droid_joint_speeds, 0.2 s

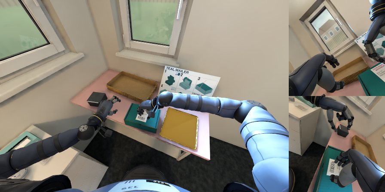R joints 69 32 -90 108 62 -49 22, 450 13 915, -10 3 -99, 51 86 -3, 37, tips 15 20 124, 21 74 125, 4 71 125, -13 74 122, -28 74 110. L joints 8 64 -47 128 136 35 -82, 485 189 968, 66 -26 -70, -67 20 -71, 50, tips 15 -14 124, 24 -79 125, 6 -79 125, -10 -40 66, -21 -39 60. Torso joints 752. Base. Head 2 48. Camera 129 4 1462, 67 2 -74, 3 -100 0

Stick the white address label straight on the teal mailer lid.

[0.22, 0.62, -0.01, 0.64, 0.20, -0.05, 0.00, 0.53, 0.000, 0.000, 0.000, 0.000, 0.000, 0.000, 0.000, 0.012, 0.003, 0.000, 0.005, -0.004, 0.005, 0.022, -0.005, -0.01, 0.02, 0.01, 0.00, 0.00, -0.01, 0.02, 0.48, 0.000, 0.000, 0.000, 0.000, 0.000, 0.000, 0.000, 0.000, 0.000, 0.000, 0.000, 0.000, 0.000, 0.000, 0.000, -0.004, 0.000, 0.000, 0.00, 0.00, 0.00]
